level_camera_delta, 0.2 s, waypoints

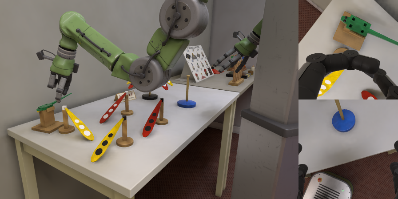R 358 143 1005, -47 79 39, 74 11 66, 126, tips 18 -74 147, 18 74 147, -18 74 147, -18 -74 147. L -335 212 778, -36 92 13, -3 -15 99, 47, tips 18 85 142, 18 21 103, -18 -31 147, -18 31 147. Base. Camera 1162, 0 29 96, 100 -1 0

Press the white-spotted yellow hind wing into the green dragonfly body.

R500500500500500500500 L518497494490536501499t500500500i500500500m500499501r500501501 B500500500
